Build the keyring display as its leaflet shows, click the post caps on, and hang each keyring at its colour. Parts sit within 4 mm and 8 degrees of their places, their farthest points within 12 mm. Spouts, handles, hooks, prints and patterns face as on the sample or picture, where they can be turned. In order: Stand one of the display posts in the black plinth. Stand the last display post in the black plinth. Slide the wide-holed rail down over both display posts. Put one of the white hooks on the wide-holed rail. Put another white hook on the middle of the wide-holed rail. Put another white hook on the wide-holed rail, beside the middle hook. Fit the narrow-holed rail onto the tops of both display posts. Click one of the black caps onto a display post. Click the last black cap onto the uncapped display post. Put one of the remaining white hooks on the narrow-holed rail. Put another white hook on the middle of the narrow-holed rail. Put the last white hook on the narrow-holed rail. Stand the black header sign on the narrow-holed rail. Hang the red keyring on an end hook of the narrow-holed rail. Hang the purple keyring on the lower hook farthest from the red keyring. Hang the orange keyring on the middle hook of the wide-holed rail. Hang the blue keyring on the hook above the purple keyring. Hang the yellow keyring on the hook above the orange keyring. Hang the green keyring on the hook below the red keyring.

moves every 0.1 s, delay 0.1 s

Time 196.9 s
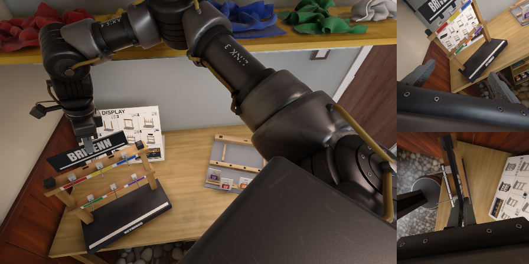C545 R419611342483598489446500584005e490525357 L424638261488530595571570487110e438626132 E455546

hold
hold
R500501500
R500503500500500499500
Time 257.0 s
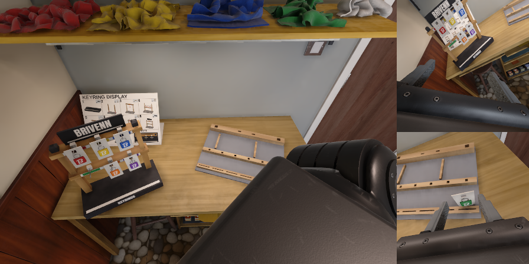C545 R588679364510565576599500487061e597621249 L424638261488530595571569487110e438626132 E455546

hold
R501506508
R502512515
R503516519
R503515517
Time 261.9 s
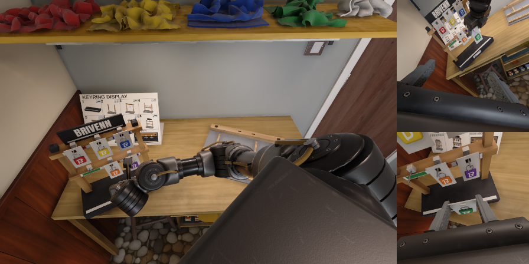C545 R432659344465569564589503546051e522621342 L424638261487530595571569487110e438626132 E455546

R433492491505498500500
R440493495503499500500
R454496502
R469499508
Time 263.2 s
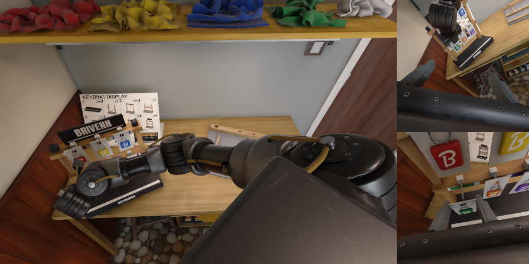C545 R400656345464564568588500547051e487606337 L424638261488530595571569487110e438626132 E455546

R495502512
R495502512
R494501512
R494502511
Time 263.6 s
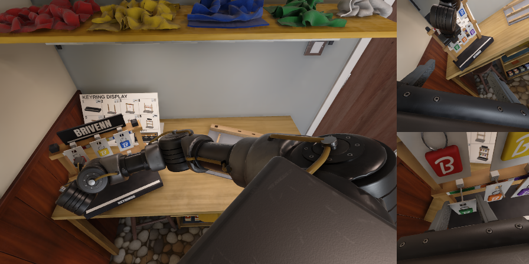C545 R399657349464564568588500547051e487604338 L424638261488530595571569487110e438626132 E455546

R494503510
R495503510
R497502507
hold
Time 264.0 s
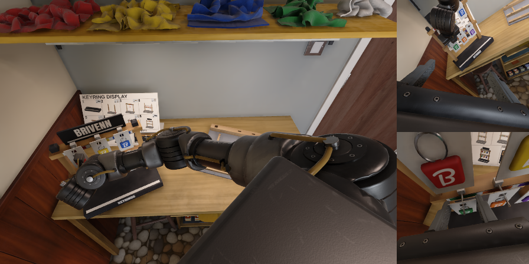C545 R396658353464564568588500547051e485602339 L424638261488530595571569487110e438626132 E455546

hold
hold
R500500499500501500510
hold
R500500500
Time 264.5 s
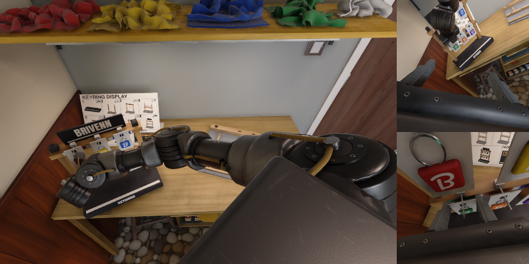C545 R396658354464564568588500547056e485601339 L424638261488530595571569487110e438626132 E455546

hold
R502497498
R505491492
R507487486
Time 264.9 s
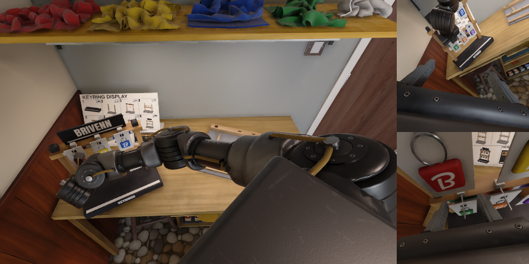C545 R396658353464564568589500546061e485601338 L424638261488530595571569487110e438626132 E455546

R508485483
R510486479
R514488474
R517489468
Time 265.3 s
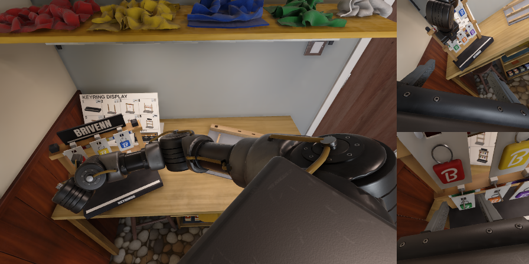C545 R399653347464564568589500546061e487605338 L424638261488530595571569487110e438626132 E455546

R519490465
R517491467
R513493474
R508496484
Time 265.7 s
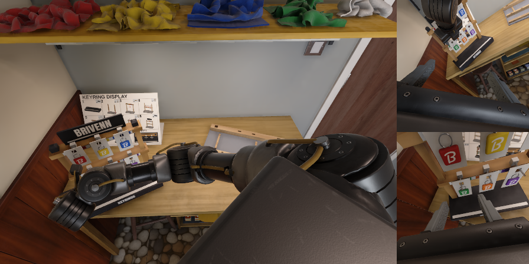C545 R406649335464564568589501547061e491613332 L424638261488530595571569487110e438626132 E455546

hold
hold
R500500500
hold
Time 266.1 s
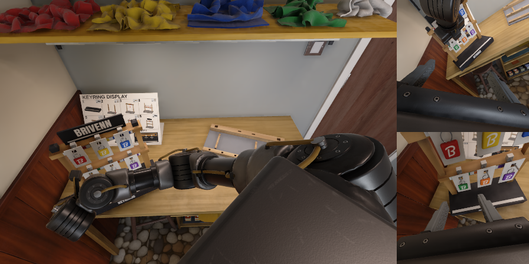C545 R408648331464564568589500546061e492616330 L424638261488530595571569487110e438626132 E455546

hold
hold
hold
hold
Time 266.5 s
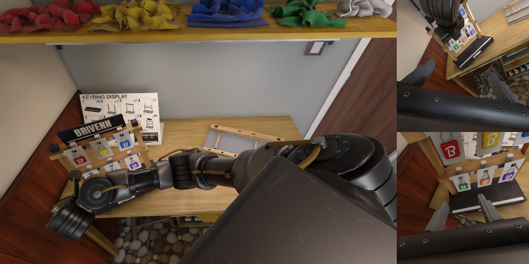C545 R408648331464564568589500546061e492616330 L424638261488530595571569487110e438626132 E455546

hold
hold
hold
hold
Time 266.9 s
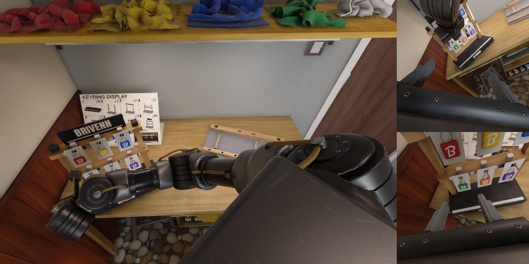C545 R408648331464564568589500546061e492616330 L424638261488530595571569487110e438626132 E455546

hold
hold
hold
hold
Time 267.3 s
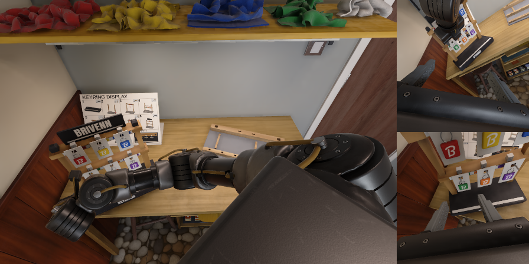C545 R408648331464564568589500546061e492616330 L424638261488530595571569487110e438626132 E455546

done
